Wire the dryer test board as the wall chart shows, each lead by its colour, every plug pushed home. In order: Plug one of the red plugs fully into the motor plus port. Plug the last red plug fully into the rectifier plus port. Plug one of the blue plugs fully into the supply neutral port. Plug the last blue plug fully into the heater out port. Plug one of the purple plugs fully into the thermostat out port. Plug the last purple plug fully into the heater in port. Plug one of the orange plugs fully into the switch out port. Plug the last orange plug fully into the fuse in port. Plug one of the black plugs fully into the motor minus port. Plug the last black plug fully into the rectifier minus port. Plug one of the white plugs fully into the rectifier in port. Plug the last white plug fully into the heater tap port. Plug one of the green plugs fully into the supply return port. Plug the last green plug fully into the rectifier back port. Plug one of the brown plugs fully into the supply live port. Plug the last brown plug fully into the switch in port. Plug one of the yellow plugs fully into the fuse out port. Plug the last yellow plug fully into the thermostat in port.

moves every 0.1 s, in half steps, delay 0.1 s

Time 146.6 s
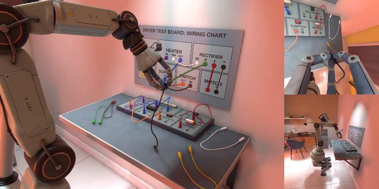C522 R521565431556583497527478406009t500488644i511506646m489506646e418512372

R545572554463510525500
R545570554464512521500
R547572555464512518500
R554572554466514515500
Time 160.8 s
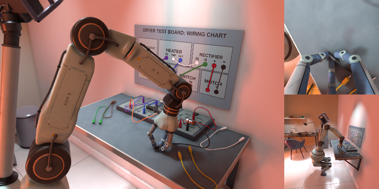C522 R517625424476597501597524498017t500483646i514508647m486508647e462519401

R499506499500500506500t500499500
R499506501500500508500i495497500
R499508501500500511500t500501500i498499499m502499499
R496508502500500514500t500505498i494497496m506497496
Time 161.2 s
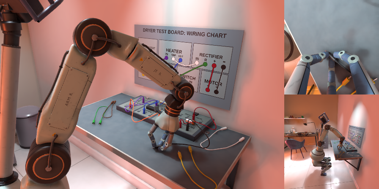C522 R517625424472596501596528497014t500483646i513507647m488507647e464520402

Rt500508497i491496495m509496495
Rt500508497i490495495m510495495
R497506500500500503500t500508497i490494495m511495495
Rm511494494
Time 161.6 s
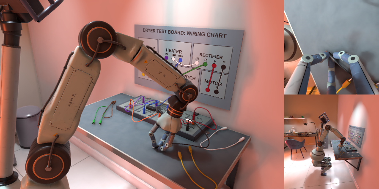C522 R517626424467594501594533498011t500485646i512506646m489506646e467522403

hold
R497504500
R497500500
R497494500
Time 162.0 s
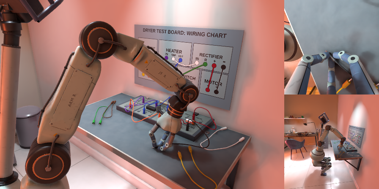C522 R517626424466594501594534498010t500485646i512506646m489506646e467522403

R499476501
R503456503501498499500i489495494m511496494
R510432507511482494500
R517414514521464487500i488496494
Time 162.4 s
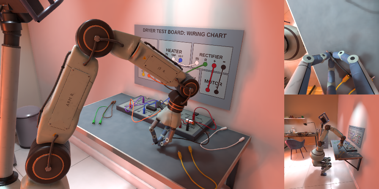C522 R517620424466594501594534498009t500487645i512505646m489505646e465521402

R526412519529452484500
R533422526533444482500t500505498
R545434534535442481500
R555446541536442479500
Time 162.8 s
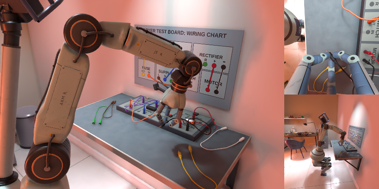C522 R524600430477596512589516542009t500487645i512505646m489505646e458517399

R564462546536440479500
R566474549536440479500i488496494m512497494
R569484549535442481500
R571492550536442479500
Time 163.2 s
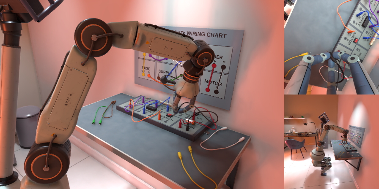C522 R538592441482594529562488578009t500487645i512505646m490506646e465520400

R571498553536442479500i488497494
R572502555536442479500
R571510550536444479500m512497494
R569516549535444481500t500504498
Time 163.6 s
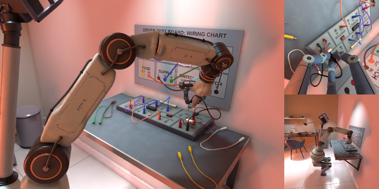C522 R553592453479587545520459589009t500488645i512506646m490506646e481529403

R565522548535446481500
R561534544533448482500m512497495
R546556533532452484500
R535572524529456484500t500505497i488494494m511494494
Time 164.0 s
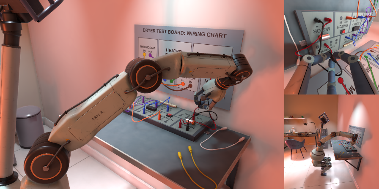C522 R567598463470578555478438576009t500488645i511506646m489506646e500548405

R519566515519472488500
R507554507508488494500
R501532501t500505498
R501518501500500500500
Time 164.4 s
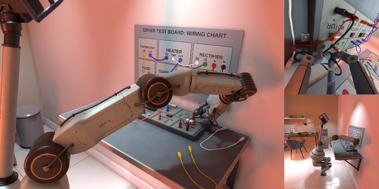C522 R570611466465574558461432562008t500488645i511505646m489505646e509561406

R500506500
hold
hold
hold
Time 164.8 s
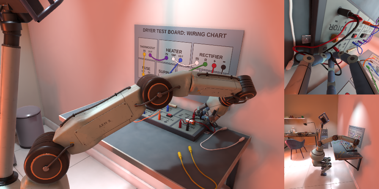C522 R570612466465574558461432562008t500488645i511505646m489505646e509562406

R500502500497500500500
R500504500493500499500
R500506500490500496500
R500506500490500496500
R501506499490500496500
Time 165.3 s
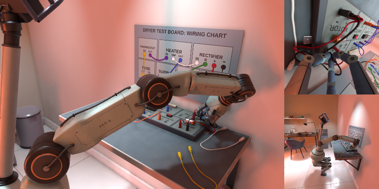C522 R570613466466577554460436565008t500488645i511505646m489505646e509561407

R500506500491500497500
R500506506
R500508508
R500510506
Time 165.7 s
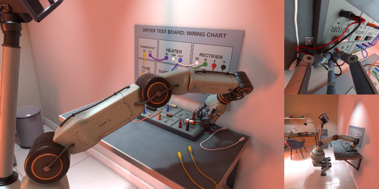C522 R570614466467580550459440569008t500488645i511505646m489505646e508562409

R499508501
R499512499
R499516499
R500518500
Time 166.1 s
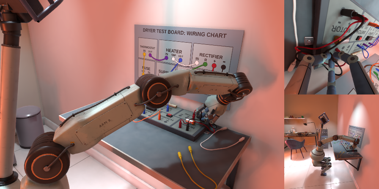C522 R570615466467580550459440569008t500489644i511507646m489506646e508562409

R500520500
hold
hold
hold
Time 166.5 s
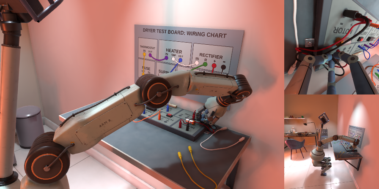C522 R570617466467580550459440569006t500493643i511507646m489506646e508562409

R500504500
R499500499500500500500
R499500499507500501500
R500500497514500502500m512494494
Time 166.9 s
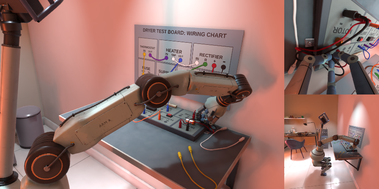C522 R570616466467580550459440569006t500492643i511506646m489505646e508561409

R501500496520500505500
R503502494524500506500
R503502494524500506500
R501502496520500505500
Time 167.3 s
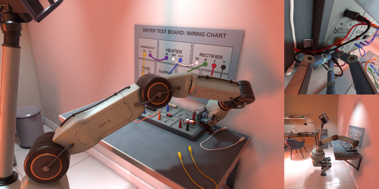C522 R570616465465571561461430560006t500491644i511504646m489504646e509561406

R501500499511500503500
R500500500504500501500
hold
hold
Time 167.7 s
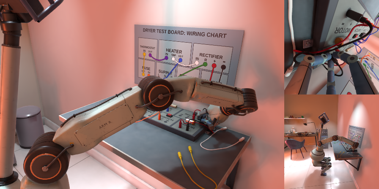C522 R570616465463564567463424553006t500491644i511504646m489504646e510562404

R500498500496500496500
R500496500491500492500
R500496503488500492500
R500498503490500493500
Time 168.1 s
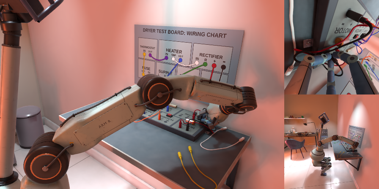C522 R570616465465567565461426555006t500491644i511504646m489504646e509560405

R500502500t500503499
R500504500497500497500
R500508500
R500508500m513496494
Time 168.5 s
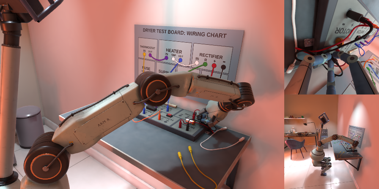C522 R570616465467571562458430558006t500491644i511504646m489504646e508559406

R500506500
Ri488495494
hold
hold
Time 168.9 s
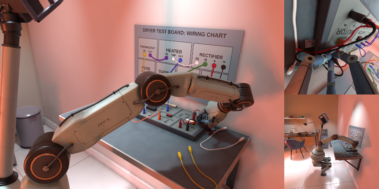C522 R570617465468572562458431558006t500491644i511504646m489504646e508559406

R500504500
R500508500
R500510500
R500508503
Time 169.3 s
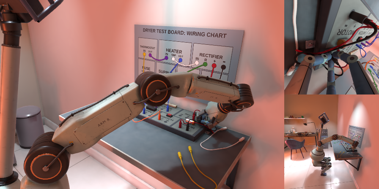C522 R570618465468572562458431558006t500491644i511504646m489504647e508559406

hold
R500506500
R500504500
hold
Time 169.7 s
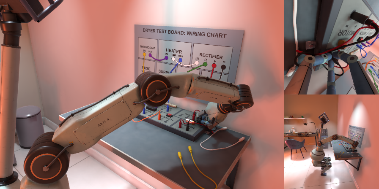C522 R570619465468572562458431558006t500492644i511505646m489505647e508559406

hold
Rt500499500i492497496m508497496
Rt500494502i499502499m501501499
R499502501494502497500t500490503i504504500m495505500
R499500501489504495500t500490503i505505500m495505500
R497496503479508494500t500489503i504504500m495505500
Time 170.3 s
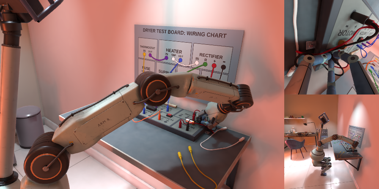C522 R570619465469573561458432560009t500490644i513506646m488506646e507558406

R499496504470510491500t500489503m496504500
R499492504467512488500t500489503i501501500m496503500
R499490504466512487500t500490503
R499488504466512487500t500495502i499500500m499500500
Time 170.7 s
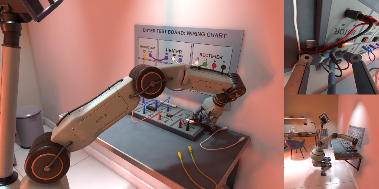C522 R570617466478585548458448574022t500482645i517510646m483510646e502553409

R499486507466512487500t500504499i495497498m505497498
R497484506467512488500t500511496i491495496m509494496
R497484506467512488500t500512496i490494495m510493496
R497484506466512490500m507495497
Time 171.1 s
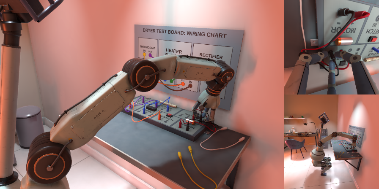C522 R570615466490596526462472588017t500482646i513508645m486508644e497550415

R497484506467510488500t500495502i506504503m495503503
R499488504476508491500i509506504m492506504
R499490501484506493500t500493503i510507505m491507505
R500496500491504497500i504502502m494505503
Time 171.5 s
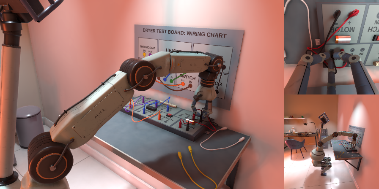C522 R570612466498600506468494594011t500486645i512506644m488506644e495552420

Ri500499500m496503502
Ri498499499
Rm499501500
Rt500505500i495497500m506496499
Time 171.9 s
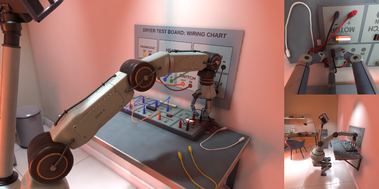C522 R570611466500600500470500595025t500481647i517510647m481512648e495553422

R500500503m507495499
Rt500505500i495497500m507496499
Rt500505500i495497500m506496499
Rt500504498i494497497m506497497
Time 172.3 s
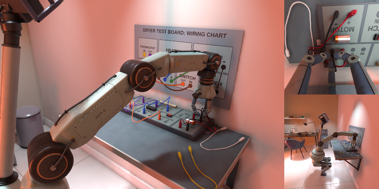C522 R570611467500600500470500595012t500486647i512507647m487507647e496553422

Rt500513493i483490489m517490489
Rt500505498i494497497m506497497
R500504500t500506498i490495495m510495495
R500510500t500501500i495499498m505499498
